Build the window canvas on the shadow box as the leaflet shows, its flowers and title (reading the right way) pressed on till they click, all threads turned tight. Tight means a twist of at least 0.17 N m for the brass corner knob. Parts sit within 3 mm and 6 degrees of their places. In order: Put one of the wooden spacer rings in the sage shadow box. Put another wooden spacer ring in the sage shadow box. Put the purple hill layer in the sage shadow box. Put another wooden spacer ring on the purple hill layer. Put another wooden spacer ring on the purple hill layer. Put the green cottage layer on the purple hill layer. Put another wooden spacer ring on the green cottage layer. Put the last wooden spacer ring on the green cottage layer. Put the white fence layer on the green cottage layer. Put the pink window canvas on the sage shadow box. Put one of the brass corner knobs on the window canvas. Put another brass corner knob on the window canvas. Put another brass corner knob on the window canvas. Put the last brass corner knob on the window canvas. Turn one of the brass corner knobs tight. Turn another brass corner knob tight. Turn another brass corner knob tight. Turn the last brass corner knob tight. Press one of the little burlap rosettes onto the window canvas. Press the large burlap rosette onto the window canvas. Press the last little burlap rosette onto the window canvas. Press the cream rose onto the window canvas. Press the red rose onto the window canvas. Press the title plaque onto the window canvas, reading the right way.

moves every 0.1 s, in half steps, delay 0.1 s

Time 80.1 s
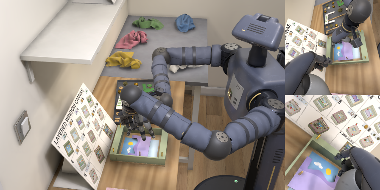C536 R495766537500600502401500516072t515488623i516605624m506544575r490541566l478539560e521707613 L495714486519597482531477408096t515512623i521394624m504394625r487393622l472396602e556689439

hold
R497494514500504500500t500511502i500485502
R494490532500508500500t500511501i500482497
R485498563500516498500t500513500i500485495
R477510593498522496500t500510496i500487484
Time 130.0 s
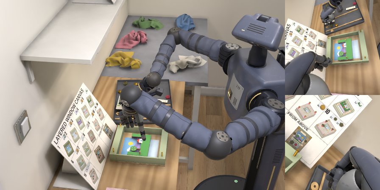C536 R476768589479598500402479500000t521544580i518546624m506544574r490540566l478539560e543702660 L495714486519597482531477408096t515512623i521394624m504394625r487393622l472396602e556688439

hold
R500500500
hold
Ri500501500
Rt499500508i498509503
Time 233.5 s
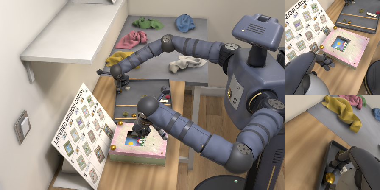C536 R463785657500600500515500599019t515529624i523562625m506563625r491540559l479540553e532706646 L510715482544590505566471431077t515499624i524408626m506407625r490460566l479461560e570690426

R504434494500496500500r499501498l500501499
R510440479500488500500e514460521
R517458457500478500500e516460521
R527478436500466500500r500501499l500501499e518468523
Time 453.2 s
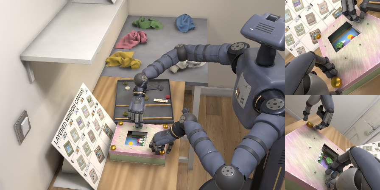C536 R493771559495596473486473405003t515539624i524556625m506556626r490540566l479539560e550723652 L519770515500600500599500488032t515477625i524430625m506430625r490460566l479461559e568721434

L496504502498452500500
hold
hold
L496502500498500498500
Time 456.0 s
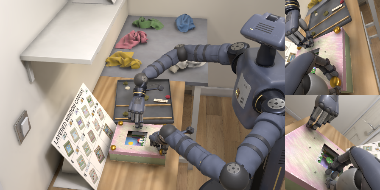C536 R493771559495596473486473405003t515538623i524556625m506556626r490540566l479539560e550724652 L519771515500600499523499403018t515469624i524436625m506436624r490459557l478459552e571715430

L496502502500588500500
L496502502500592498500
Rt498480504 L496502502500594498500
L496502502500594500500e447498568
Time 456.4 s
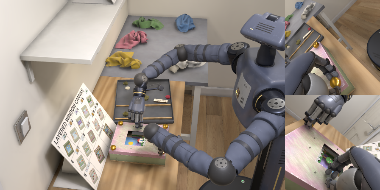C536 R493771559495596473486473405003t515538623i524556625m506556626r490540566l479539560e550723652 L519771515499600500462500407018t515470624i524437625m506436624r490458556l478458551e561718440

L498500502500586500500
Rt498480504 L498500502498574500500
L498502502498546500500
L498502502498518500500i500504499m500504499r500499499
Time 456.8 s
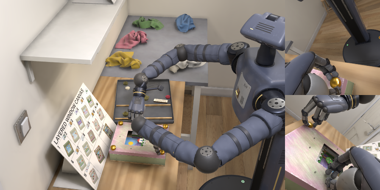C536 R493771559495596473486473405002t516539624i524556625m506556626r490540566l479539560e550723652 L519770515499600501415500447018t515470624i524437625m506437624r490458556l478458551e552717453

Rt498479503
hold
Lt500492498i499503499m500503499
Lt500497500i500501500m500501500
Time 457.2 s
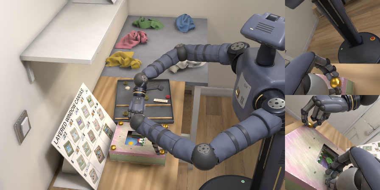C536 R493771559495596473486473405002t516539624i524556625m506556626r490540566l479539560e550723652 L519771515499600501411500454018t514471624i524438625m506437625r490457556l478458551e551717455

L498502502500498500500t500501500i500499500m500499500
L496500502500496500500t500502500i500498500m500498500
Rt497479503 L496500502498488498500t500503500i500496500m500496500
L496500500498460498500t500504500i500495500m500495500e516496471
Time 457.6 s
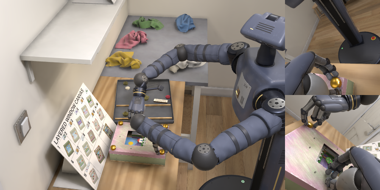C536 R493771559495596473486473405002t516539624i524556625m506556626r490540566l479539560e550723652 L519770516499600500413500451022t515473625i524436625m506435625r490457556l478458551e551717454

L496500500500432500500i500495500r500503503l500502504
Rt497478503 L496500498500414500500m500497500r500502506l500501503
L498502498500406500500r500501505l501502505e553500430
L496502500502402500500r500499505l501501502
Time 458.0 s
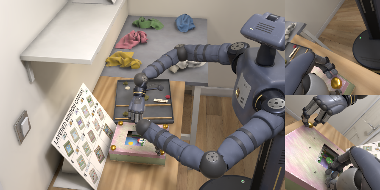C536 R493771559495596473486473405003t515538624i524556625m506556626r490540566l479539560e550723652 L519770516500600499447499415031t514476625i524430625m506430625r490460560l478459554e557717445

L496502502502404502500r500500505l500500502
L496502500500412500500l500500502e548482449
L496502500502420500500
Rt498479504 L496500502502428500500l500500502
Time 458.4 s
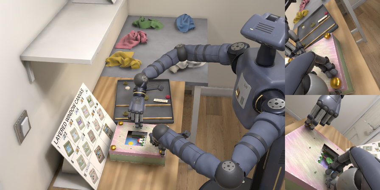C536 R494771559495596473486473405003t515538623i524556625m506556626r490540566l479539560e550724652 L519770515500600499512499401031t514477625i524430625m506430625r490459565l478460557e568715433

L498502502500434500500l500500502
L496500502500440500500r500500501
L496502500500442500500
L496502500500440500500
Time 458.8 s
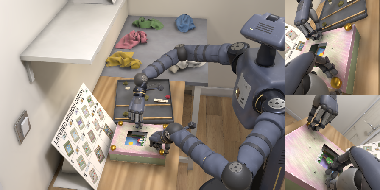C536 R494771559495596473486473405003t515538624i524556625m506556626r490540566l479539560e550724652 L519770516500600500555500417031t514477625i524430625m506430625r490459566l478460559e572713428

L496502500500438500500l501501501
L496502500500432500500
L496504502500426500500
L494504504500418500500e466520532
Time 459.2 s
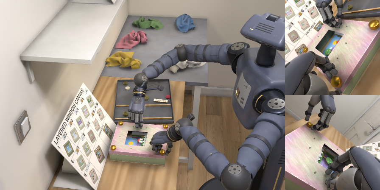C536 R494770559495596473486473405003t515538624i524556625m506556626r490540566l479539560e550724652 L519770515500600500587500452031t514477625i524430625m506430625r490459566l479461560e572715429

L494504502500412500500
L496504502500414500500
Rt499479503 L498504502498424498500
L496504502498454498500
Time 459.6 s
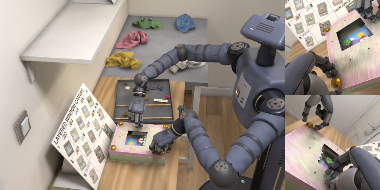C536 R494771559495596473486473405003t515539624i524556625m506556626r490540566l479539560e550723652 L519770515499600501599501511031t514477625i524430625m506430625r490459566l479461560e565721437

L496504502498482498500
Rt498479503
hold
Lt501495499i500503500m500503500
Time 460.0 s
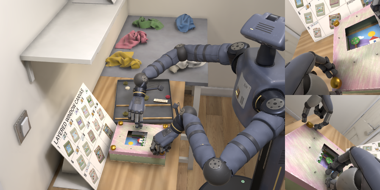C536 R493771559495596473486473405003t515539624i524556625m506556626r490540566l479539560e550723652 L519770515500600500597500525031t514477625i524430625m506430625r490459566l479461560e561723442

Lt501494499i500504500m500504500
Lt500495500m500504500
L496504500500502500500t500497500i500504500m500504500
Lt500502500i500504500m500504500
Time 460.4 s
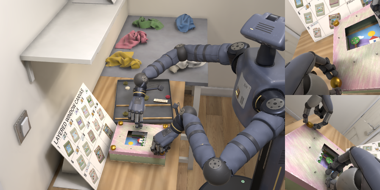C536 R493771559495596473486473405003t515539624i524556625m506556626r490540566l479539560e550723652 L519770515500600500597500525023t515472624i524434625m506434625r490459566l479461560e561723443

Li500504500m500504500
L496502502500502500500t500496499i499500500m500500499r500500499l500500499
L498502502500504500500t501490498i499501499m500501499r500500497l500500498
L498502500500510498500t500494499i499499499m500499499l501500497e502488494
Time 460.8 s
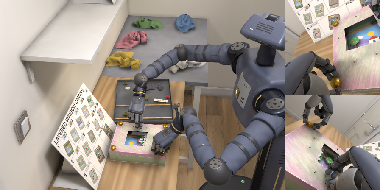C536 R493771559495596473486473405003t515539624i524556625m506556626r490540566l479539560e550723652 L518771515500600500597500523021t515472624i524436625m506437625r490459566l479461559e561723442

L496502500500536498500i500501500m500501500r500500497
R500528504 L496502500500566500500t500495500i500503500m500502500r500500497l501500497
L496502500500584500500t500494499r500500497
L496500500500590500500t499493498i499504499m500503499r500500497l500500498e546472451
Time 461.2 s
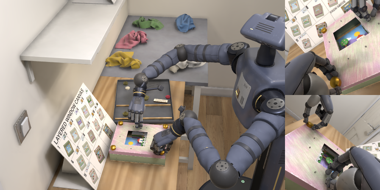C536 R493771559495596473486473405003t515539623i524556625m506556626r490540566l479539560e550724652 L519771515500600499600500490019t516471624i524436625m506436625r490460562l479461556e565720437

R500528506t498479504 L496502500500586500500t499492498m500504499r500500497l500499498
L496502500502578500500i499505498m500505498l500499498
L496500500502570500500t499491497r500499497l500499498
L496500500502564500500l500499498
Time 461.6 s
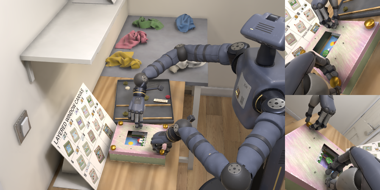C536 R493771559495596473486473405003t516539624i524556625m506556626r490540566l479539560e550724652 L519771515500600499577499436018t516470624i523436625m506436625r490460559l479460553e572715429

L496502500502562498500t499492498
L496500502502560498500r499499499l500499499e489490507
Rt497479503 L496500502500562500500
R502530504 L496500502500564500500
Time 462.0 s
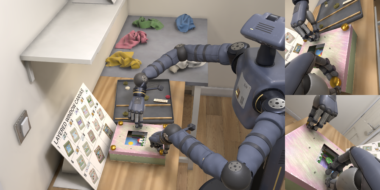C536 R493770559495596473486473405003t516539624i524556625m506556626r490540566l479539560e550723652 L519771515500600499541500409018t516470624i523436625m506436625r490458557l478459551e572712428

L496502502500572500500t498495499i500503500m500503499r500499499l500499500
R502530506 L496502502500580500500
R500530506 L496502502500588498500
L496502502500592498500t499494498e448506556
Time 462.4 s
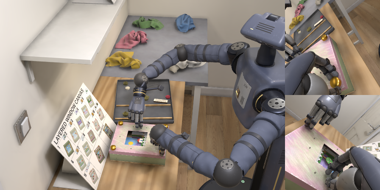C536 R494770559495596473486473405003t515539624i524556625m506556626r490540566l479539560e550723652 L519771515499600500488499401019t515470624i524436625m506436625r490457556l478458551e567715434

L496502502500594500500
L496502502500594500500t499493498
Rt497479502 L498502502498588500500t499492498i499503499
L498500502498576500500t500490497m499504498e462488557
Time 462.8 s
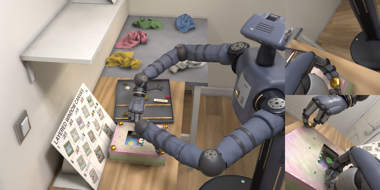C536 R493770559495596473486473405003t515538624i524556625m506556626r490540566l479539560e550723652 L519771516500600501428500431019t515471624i524437625m506437625r490457556l478458551e556716447

L496500502498546500500
Li500503499
Lm500503499
hold
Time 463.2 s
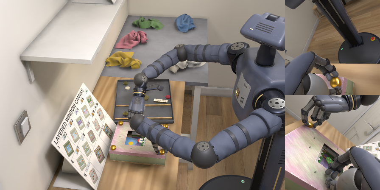C536 R493771559495596473486473405003t515538623i524556625m506556626r490540566l479539560e550724652 L519771515500600501412500453018t515470624i524437625m506437624r490457556l478458551e551715455

Rt497480504 Lt499493498m500502499
L498502502t500498500i500501500m500501500
Lt500501500i500499500m500499500
L498500500500496500500t500502500i500497500m500498500
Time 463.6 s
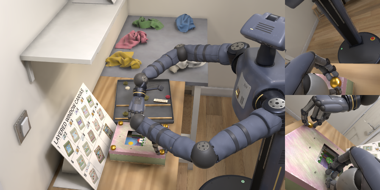C536 R493771559495596473486473405003t515538623i524556625m506556626r490540566l479539560e550724652 L519771516499600500412500453020t516472624i524437625m506437625r490457556l478458551e551715455

Rt498480504 L496500500500488500500t500503500i500496500m500496500
L496500500500460500500t500503500i500495500m500496500
L496500500500430500500r500500501l500500501
L496502498500412498500t500502500i500497500m500497500r500500503l501502503e547504433
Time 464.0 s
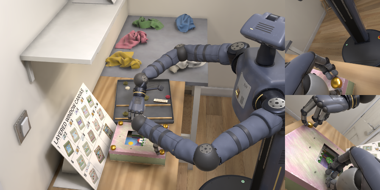C536 R493771559495596473486473405002t515539623i524556625m506556626r490540566l479539560e550724652 L519770516499600500423499436027t515475624i524432625m506433624r490457556l478458551e552715452

L496502498500404498500r500501503l501503504
R500528504 L496502500500402500500m501498501r500502506l500501504e557488430
L496502500502404500500l500500503
L496502500502412500500r500500504l500500503
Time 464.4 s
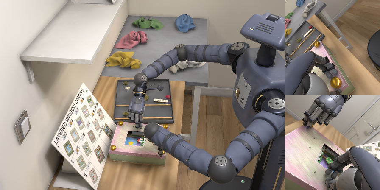C536 R493771559495596473486473405003t515538624i524556625m506556626r490540566l479539560e550724652 L519770515500600499481499402031t515476624i524430625m506430625r490459562l478460556e563715438

L496502500502420500500r500500502
L496500502500430502500r500500502l500500502
L498502502500436500500
Rt497480503 L498502502500440500500r500500502l501500501
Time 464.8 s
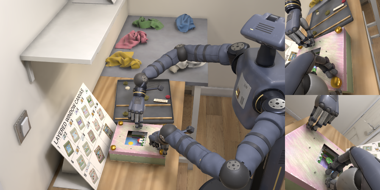C536 R493771559495596473486473405003t515538624i524556625m506556626r490540566l479539560e550724652 L519770515499600499537500407031t515476624i524430625m507430625r490459565l478460558e571712429

L496502500500442500500e506492494
L496502500500442500500
L496502502500440500500
L496504502500434498500
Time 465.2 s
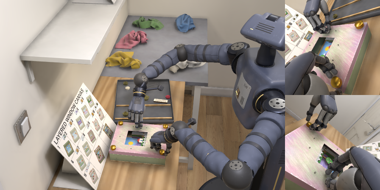C536 R493771559495596473486473405003t515538624i524556625m506556626r490540566l479539560e550724652 L519770515500600499572500431031t515476624i524430625m507430625r490459566l479460559e572710428

R500528506 L494502502500428500500
L494502502500418500500
L496504502500412500500e454522547
Rt497481503 L496506502500412500500
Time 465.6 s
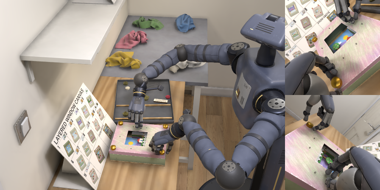C536 R493771559495596473486473405003t515538624i524556625m506556626r490540566l479539560e550724652 L519770515500600500598500480031t515476624i524430625m507430625r490459566l479460559e569715432

L496504502500422500500
Rt497481504 L496504502498452498500
Rt497480504
hold
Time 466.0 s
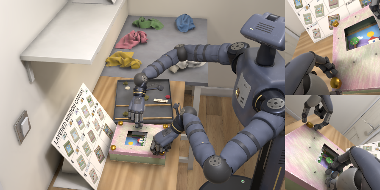C536 R493771559495596473486473405002t516539624i524556625m506556626r490540566l479539560e550723652 L519770516500600500597500524031t515476624i524430625m507430625r490459566l479460559e560720442

L498502498500500500500
hold
hold
L496504502t500496500i500504500m500505500
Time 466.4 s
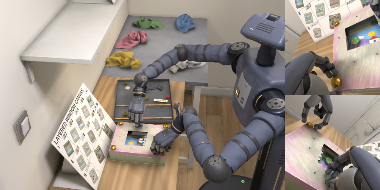C536 R493770559495596473486473405002t515539625i524556625m506556626r490540566l479539560e550723652 L519770515500600500597500524031t515476624i524430625m507430625r490459566l479460559e560720442

hold
Rt497479502 Lt500496500i500504500m500506500
Lt500496500i500505500m500505500
L496502500500502498500
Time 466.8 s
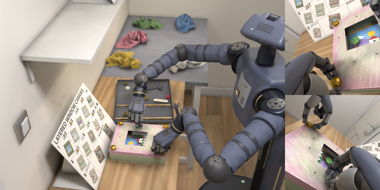C536 R493770559495596473486473405003t515539624i524556625m506556626r490540566l479539560e550723652 L519771515500600500597500524022t516472624i524434625m507435626r490459566l479460559e560720442

Lt499500500i499500500m500501499
L496502500500504500500t500496499i499501500m500503499r500500499
L496502502498510500500t500491498i499503499m499505498r500500497l500500498
L496502502498538500500t501489497i500505499m499506498
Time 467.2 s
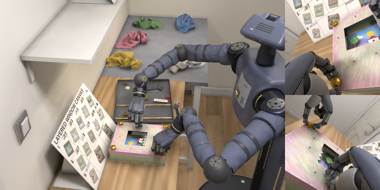C536 R493771559495596473486473405003t515538623i524556625m506556626r490540566l479539560e550724652 L519771515500600500598500522020t516471624i523436626m507437625r490459566l479460559e560720442

L496502502500566500500r500500497l501500497e538474451
L496502500502584500500t500489497i499505499m500506498r500500497
L496502500502590498500r500500497l501499498
R500528506 L496502502500586498500r500500497l500500498
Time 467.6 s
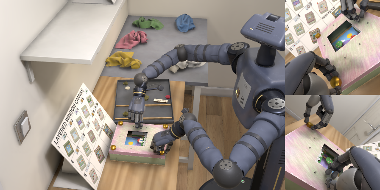C536 R493771559495596473486473405003t515538623i524556625m506556626r490540566l479539560e550724652 L519771515500600499596500473018t516470624i524436625m506438625r490460562l479460556e567716434

L496502502500578500500r500500497l500500498
L496502502502568500500e513474485
Rt497480504 L496502500502562500500i500505498r500499497l500499498
L496502500502560500500
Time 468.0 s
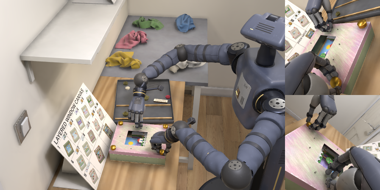C536 R493771559495596473486473405003t515538623i524556625m506556626r490540566l479539560e550724652 L519771515500600499568500427018t516470624i523437625m506438625r490460559l479460553e572711428

L496502500500560500500
R500528504t497480503 L498502500500560500500t499489497r499499499l500499499
L498502502500564498500
L498502502500570498500
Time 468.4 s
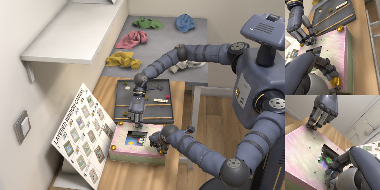C536 R493771559495596473486473405003t515539624i524556625m506556626r490540566l479539560e550724652 L519771515499600500531500405018t516470624i524437625m506438626r490458557l478459552e571709429

L498502500500578500500r500499499l500500499
L498502500500588500500
L498502502500594500500e448510556
L498502502500596500500
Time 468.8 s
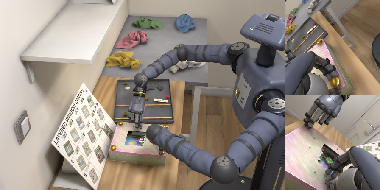C536 R493771559495596473486473405003t515538624i524556625m506556626r490540566l479539560e550724652 L519771515499600500472500404018t515470624i524437625m506437626r490457556l478458551e564714436

L498502500498596500500
L498502502498588500500e451496569
L498502502498576498500
L498500500498546498500
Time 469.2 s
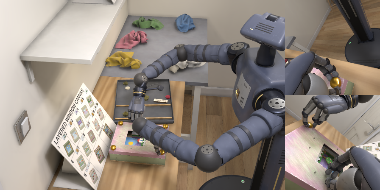C536 R493771559495596473486473405003t515538624i524556625m506556626r490540566l479539560e550723652 L519771516499600501419500442018t515471624i524437625m506438625r490457556l478458551e553714450

R502528506 L496502502498518500500
hold
L498502500
Lt500491498i499503500m500504499
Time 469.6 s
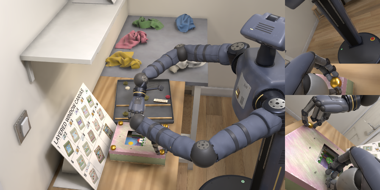C536 R494771559495596473486473405003t515538624i524556625m506556626r490540566l479539560e550724652 L519771516500600500411500454018t515471624i524438625m506438625r490457556l478458551e550714455

Lt500497500i500501500m500501500
L496502500500498500500t500501500i500499500m500499500
L496500500500496500500t500502500i500498500m500498500
L496500500500488500500t500503500i500496500m500497500
L496500500500460500500t500504500i500496500m500496500
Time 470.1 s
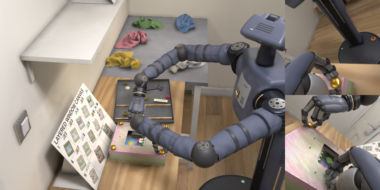C536 R494771559495596473486473405003t515539624i524556625m506556626r490540566l479539560e550724652 L519770516500600500413500452022t515473625i524436625m506436626r490457556l478458551e551714454

L496500500500430500500i500496500m500494500r500500503l500501504e534496444
Rt498480504 L496500500500410500500i500497500r500501504l500501503
L496500500500402500500i500498500r500502507l501502506
L496502500502402500500m500499499r500501504l501501503
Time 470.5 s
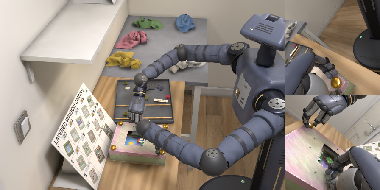C536 R494771559495596473486473405003t515539624i524556625m506556626r490540566l479539560e550724652 L519770516499600499449499414031t515476625i524431625m506430626r490458559l478459554e557714445

R500530504 L496502500502404500500i500499500r500499503l500500503e555484440
L498502500502412500500r500500502l500500502
L496500500502420500500r500500502
L496502502502430500500
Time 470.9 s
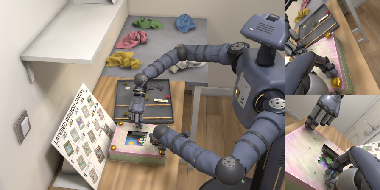C536 R494770559495596473486473405003t515539625i524556625m506556626r490540566l479539560e550724652 L519770515500600499513499401032t515477625i524430625m506430625r490459564l478460558e567711432

L496502502500438500500r500500501l501500501
Rt499480502 L496502502500442500500r500501501
L496502500500442500500
L496502500500442500500r500501501
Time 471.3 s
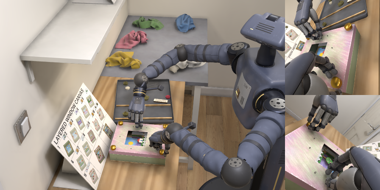C536 R494771559495596473486473405003t515539624i524556625m506556626r490540566l479539560e550724652 L519770515500600499556500417032t515477625i524430625m506430625r490459565l479461559e572708428

R500528504 L496502500500440500500e496508506
L496502502500434498500
R500528506 L496504504500428498500
L496504504500418500500e466522532
